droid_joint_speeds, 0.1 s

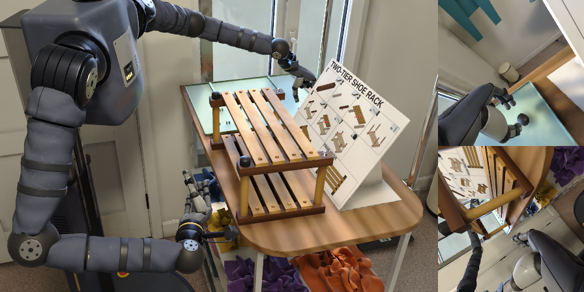R joints -14 32 -14 99 120 -79 55, 290 -99 129, -30 77 56, 24 63 -74, 96, tips 15 -12 123, 21 106 124, 4 106 125, -13 107 122, -28 104 102. L joints 38 62 -49 74 48 -46 39, 589 520 63, 0 -1 -100, -93 -37 0, 35, tips 15 -22 125, 24 -72 125, 6 -72 125, -10 -40 66, -21 -39 60. Torso joints 817. Base. Camera 461 -967 806, -11 83 -55, 99 12 -1

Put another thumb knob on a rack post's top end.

[0.00, 0.00, 0.00, 0.00, 0.00, 0.00, 0.00, 0.00, 0.000, 0.000, 0.000, 0.000, 0.000, 0.000, 0.000, 0.000, 0.000, 0.000, 0.000, 0.000, 0.000, 0.000, 0.000, -0.08, -0.11, -0.02, -0.16, -0.07, 0.15, 0.00, 0.64, 0.000, 0.000, 0.000, 0.000, 0.000, 0.000, 0.000, 0.000, 0.000, 0.000, 0.000, 0.000, 0.000, 0.000, 0.000, 0.000, 0.000, 0.000, 0.00]
